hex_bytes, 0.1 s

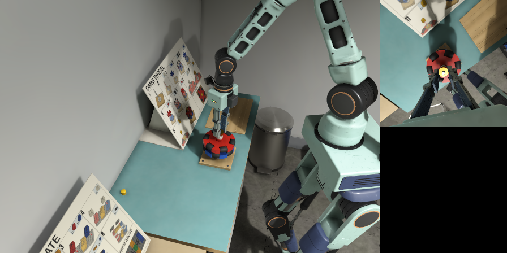R 111 856 995, 0 100 -1, 65 1 76, 25. Base. Camera 996, 0 65 76, 100 0 0

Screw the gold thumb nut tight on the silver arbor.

8008008007FA7E9A96FF3800800800
